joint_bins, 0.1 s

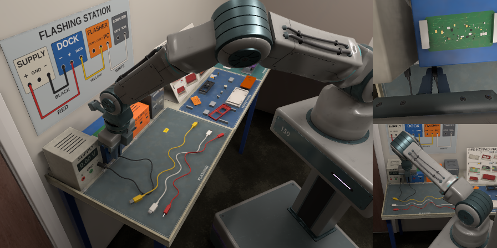R joints 4 66 -34 81 44 38 0, 623 -282 47, 10 -14 -99, -80 -60 0, 9. Torso joints 507. Base. Camera 718 325 666, -37 -67 -64, -89 44 5

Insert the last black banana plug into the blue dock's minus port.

129 128 128 127 128 129 128 1 128 128 128 128
